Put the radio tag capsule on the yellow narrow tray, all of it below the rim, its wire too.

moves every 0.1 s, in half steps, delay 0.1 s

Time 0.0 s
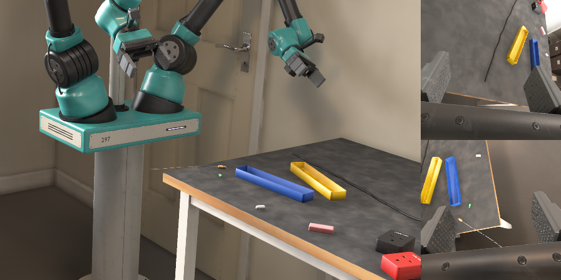C516 R471589695557558441422514439094 L590605793545543421433458439094

hold
R506504502500498500500
R513512504499494502494
R528524511500488506500
R544538519501482509493
R561554526501474511500
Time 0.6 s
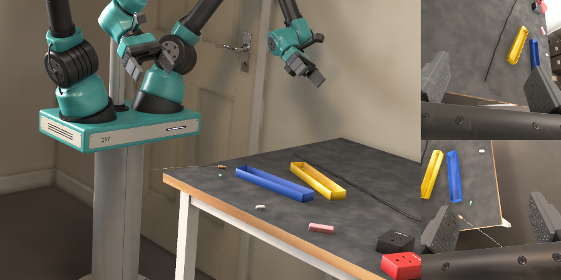C516 R477594697559560446427512433081 L590605793545543421433458439094

R574564531500470513493
R582570533502466513500
R580570533502466513493
R577570534499466515500
R577570534499464515493
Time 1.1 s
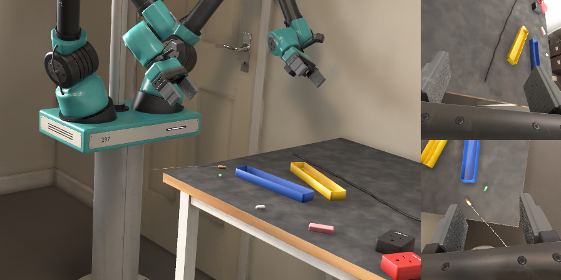C516 R496611705564567464448505415067 L590605793545543421433458439094

R572568532502464513500
R568568531501464515494
R563568527500468513500
R563574527500470513496
R553572524501472511500
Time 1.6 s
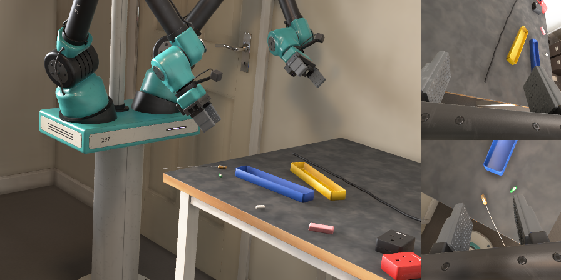C516 R515630713563576486477500403050 L590605793545543421433458439094

R544568519501476509500
R533554515500482506500
R520536509499490504500
R509518505499494502500
hold
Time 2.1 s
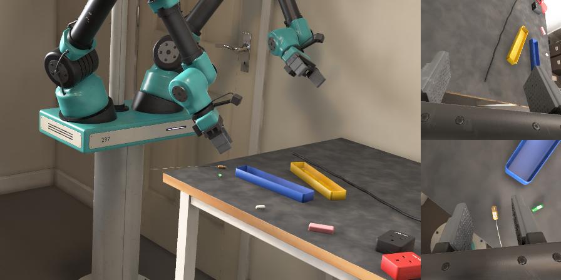C516 R525645717559581497495500400050 L590605793545543421433458439094

R500500500
hold
R500500500500500500494
R498506499
R498514499
R498524499500500500494
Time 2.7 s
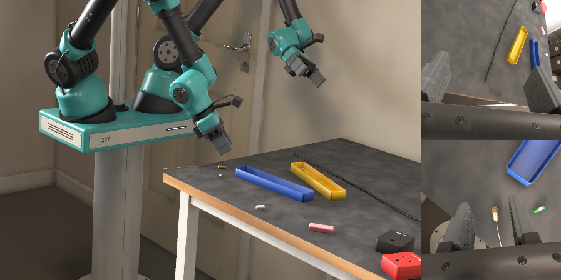C516 R525646717559581497496500400044 L590605793545543421433458439094

R498536499
R499538497500500500494
R498534499
R498524499500502500494
R500518500
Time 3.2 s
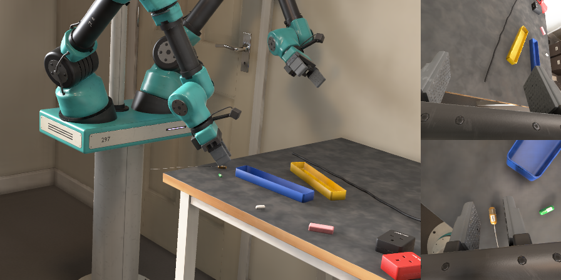C516 R524655717559581497496500400027 L590605793545543421433458439094

R503510499500500500494
R500506500
hold
R500500500500500500494
hold
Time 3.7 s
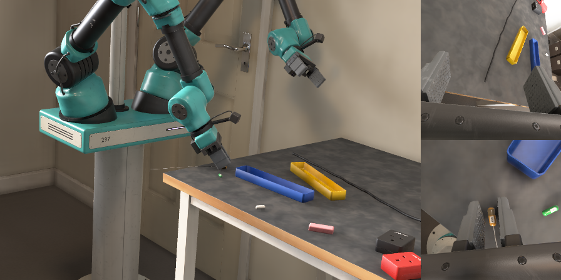C516 R524657717559581497495500400015 L590605793545543421433458439094

R500500500500500500495
hold
R500500500500500500497
hold
hold
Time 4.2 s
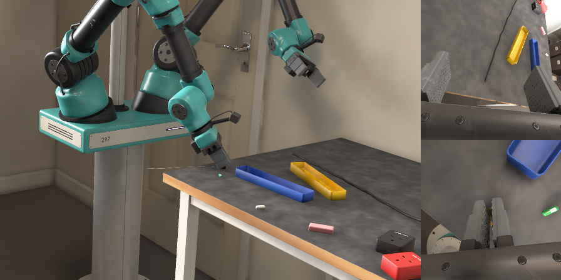C516 R524657717559581497495500400008 L590605793545543421433458439094

hold
R500488500
R500474500500502500500
R501466498499514497500
R502464494499526496500
R504466495501528496500
